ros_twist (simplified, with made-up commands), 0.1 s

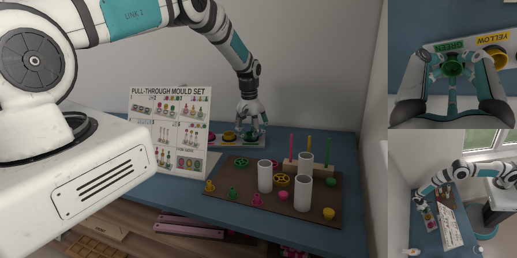R 739 107 38, 0 0 -100, 58 81 0, 45, tips 0 -30 146, 28 -9 146, 18 24 146, -18 25 146, -29 -10 146. Base. Camera -2 -375 495, 61 67 -42, 68 -72 -13

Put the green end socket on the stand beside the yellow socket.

twist: {linear: {x: -0.010, y: -0.002, z: 0.020}, angular: {x: 0.00, y: 0.00, z: 0.00}}
gripper: {position: 0.049}
thumb: {thumb_x: 0.000, thumb_y: -0.027, thumb_z: 0.001}
index: {index_x: 0.027, index_y: -0.011, index_z: 0.001}
middle: {middle_x: 0.011, middle_y: 0.012, middle_z: 0.000}
ring: {ring_x: -0.013, ring_y: 0.018, ring_z: 0.001}
little: {little_x: -0.021, little_y: -0.010, little_z: 0.000}
cmd_vel: {linear: {x: 0.000, y: 0.000}, angular: {z: 0.00}}
